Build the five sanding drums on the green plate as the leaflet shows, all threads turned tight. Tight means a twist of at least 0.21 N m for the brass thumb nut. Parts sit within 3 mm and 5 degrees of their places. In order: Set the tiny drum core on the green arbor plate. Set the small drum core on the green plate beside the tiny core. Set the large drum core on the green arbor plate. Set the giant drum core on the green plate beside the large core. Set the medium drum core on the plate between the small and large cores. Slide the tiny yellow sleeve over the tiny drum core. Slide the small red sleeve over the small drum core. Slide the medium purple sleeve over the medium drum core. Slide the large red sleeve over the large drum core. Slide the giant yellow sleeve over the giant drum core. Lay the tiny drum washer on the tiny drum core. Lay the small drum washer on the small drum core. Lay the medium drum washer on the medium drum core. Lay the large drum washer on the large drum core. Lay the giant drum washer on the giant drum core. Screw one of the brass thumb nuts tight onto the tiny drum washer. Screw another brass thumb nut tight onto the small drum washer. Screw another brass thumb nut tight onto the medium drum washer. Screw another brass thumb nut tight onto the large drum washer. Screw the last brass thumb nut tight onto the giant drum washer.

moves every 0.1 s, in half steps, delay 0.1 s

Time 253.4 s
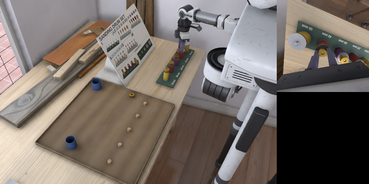C544 R565719564501600499513499401026e618646493

hold
hold
hold
R498498499
R495478493
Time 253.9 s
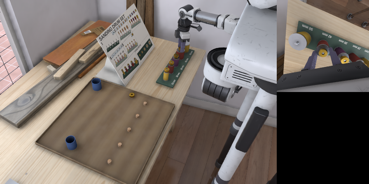C544 R565719564501600499513499401040e618646493

R485458483500498500500
R461450456500488500500
R436456429500478500500
R418470410500468500500
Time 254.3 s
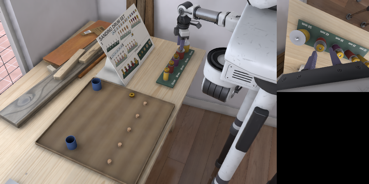C544 R560711558501600499518499402040e619640491

R411482402500464500500e498488499
R409494398499458502500
R409500398499454502500
R411506400500452500500
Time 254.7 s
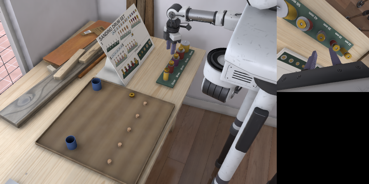C544 R542708539501600500544500410040e618638492

R411510400500450500500
R411516400497450500500
R411518402497450500500
R411522402500452500500e438518530
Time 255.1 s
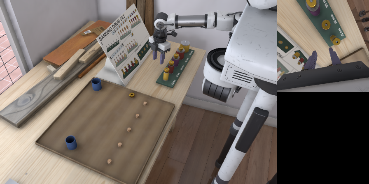C544 R524710519501600500572499430040e608638497

R413526401500452500500
R414534402499456502500
R416542406499460502500
R423550414500466500500
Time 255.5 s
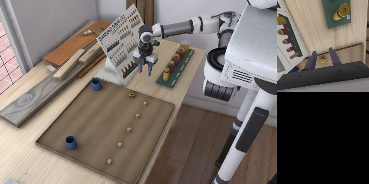C544 R506716499501600500590499457040e592643503

R433556424500472500500
R454556449500482500500
R475546473499490502500
R492526491
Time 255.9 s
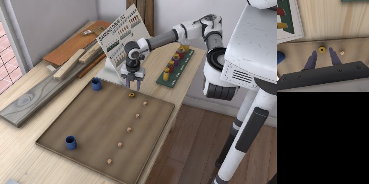C544 R494727486501600501596499474040e579648505

hold
hold
hold
R500514500
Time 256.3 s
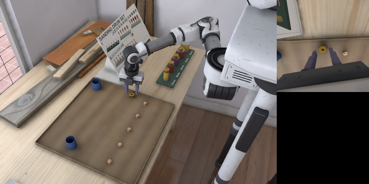C544 R494730485501600500597499474040e579649505

R498526499
R498532499
R500526500500500500493
R502516501
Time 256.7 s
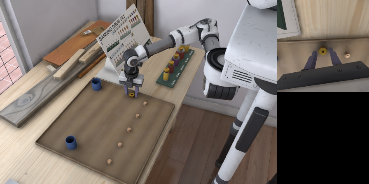C544 R494735485501600500597499474040e578652505

R500508500500500500460
hold
R500502500
hold
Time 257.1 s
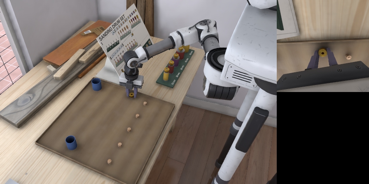C544 R494736485501600500597499474026e578653505

R502496501
R503476502
R508450509500496500500
R527428534500476500500e542462495
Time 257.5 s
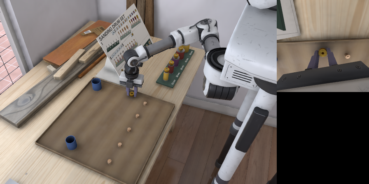C544 R495731485501600500597499475026e579650505

R547420560500454500500
R567428580500432500500
R575442589500416500500
R575456592500406500500
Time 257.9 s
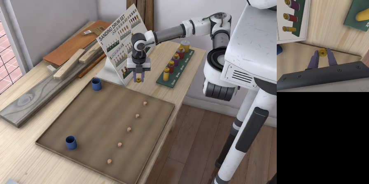C544 R506717500500600500598500518026e595641502

R574466591500402500500
R570474588500402500500
R568480584500402500500
R567482580503400500500
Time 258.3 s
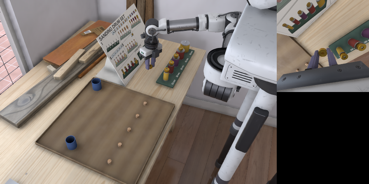C544 R521711518501600499565500576026e608639497

R563484578503400500500
R563486578502400501500
R563490578500402500500
R563492578500402500500
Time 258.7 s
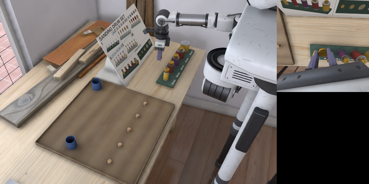C544 R534708534500600500502500600026e615640494

R562492577501400498500
R565492579501400498500
R567494583503402500500
R570498586502402501500
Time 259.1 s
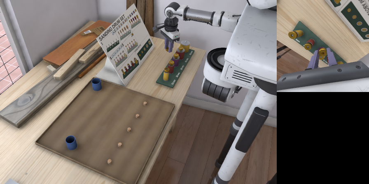C544 R548707550500600500438500578026e617642493

R573500588500400500500
R577504593500402500500
R580508599501406498500
R580514599501416498500
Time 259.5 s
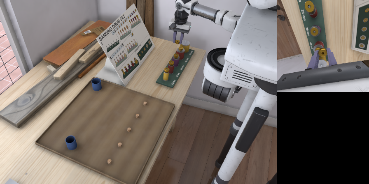C544 R563707569500600499403500522026e614645495

R574522591501428498500
R553530565503452500500
R530532539503476500500
R512522517
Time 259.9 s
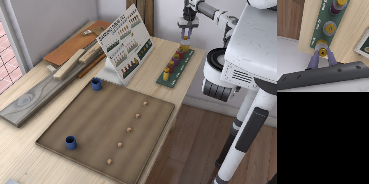C544 R575713582500600500401500487026e607650498

R503508505501498498500
hold
hold
R497502500
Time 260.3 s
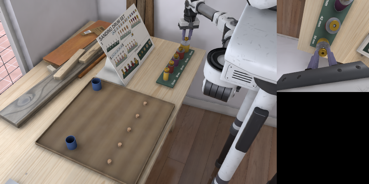C544 R575714583500600500401500486026e607650498

R496506502
R497512500
R500516500
R500518500
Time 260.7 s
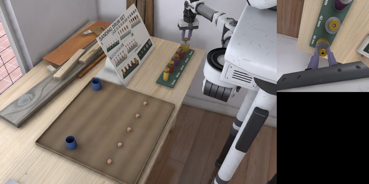C544 R575716583500600500401500486026e606651499

R500516500
hold
hold
hold
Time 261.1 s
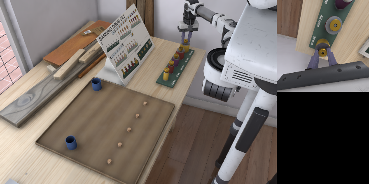C544 R575718583500600500401500486026e606652499

R500500500500548500500
R500500500500596500500
R500500500500624500500
R500500500500626500500
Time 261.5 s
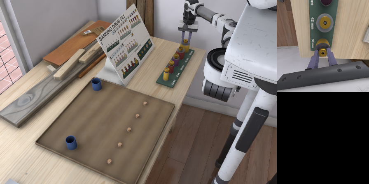C544 R575718583501600500408501538026e606652499

R500500500500626500500
R500500500500624500500
R500500500502624501500
R500500500502626501500
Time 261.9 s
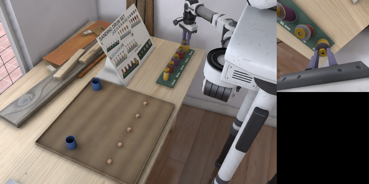C544 R575718583501600500470500595026e606651499

R500500500500626500500
R500500500500626500500
R500500500500626500500
R500500500500626500500
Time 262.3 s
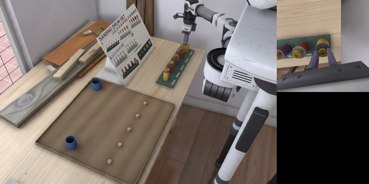C544 R575718583501600500545500589026e606651499

R500500500500626500500
R499500502500626500500
R499500502500626500500
R499500502500624500500
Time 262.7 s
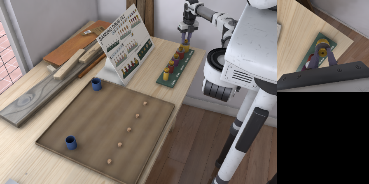C544 R575718583501600499599499511026e606650499

R499500502500624500500
R499500502500626500500e502510501
R499500502500626500500
R499500502500626500500
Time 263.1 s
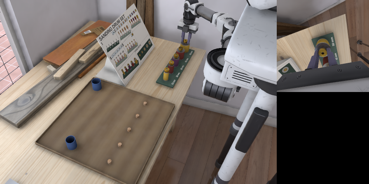C544 R575718583500600499572499431026e606651499

R499500502500626500500
R499500502500626500500
R499500502500626500500
R499500502500626500500
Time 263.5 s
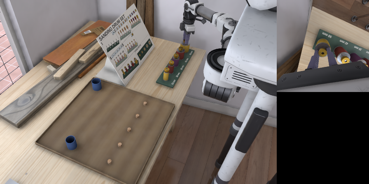C544 R575718583500600500493500400026e606650499

R502500501500624500500
R502500501500616500510
R500500500500578500509
hold
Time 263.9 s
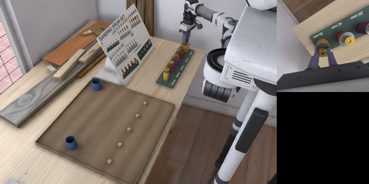C544 R575718583500600500427500432026e606649499

R500500500500506500500
hold
hold
R500500500500492500500
R500500500500450500500
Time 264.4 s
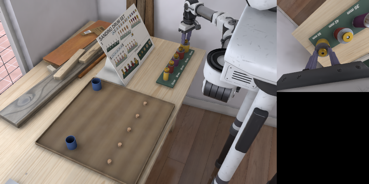C544 R575718583500600500425500434035e606649499

R501500498500404500500
R501502498500380500500
R500502500500374500500
R500500500500374500500
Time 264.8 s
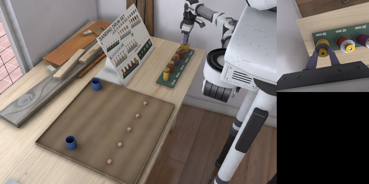C544 R575718583500600500480500402035e606650499

R500500500500374500500
R500500500500374500500
R500500500500372500500
R500500500501372498500
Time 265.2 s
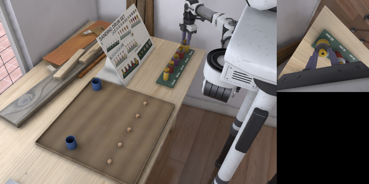C544 R575718583500600499563499423035e606651499

R500500500501374498500
R500500500500374500500
R500500500500374500500
R500500500500374500500
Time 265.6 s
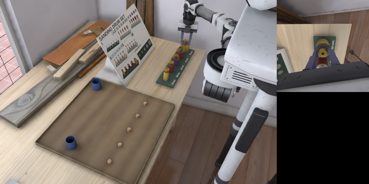C544 R575718583501600500600499500035e606651499

R500498500500374500500
R500500500500372500500
R500500500500372500500
R502500501500374500500
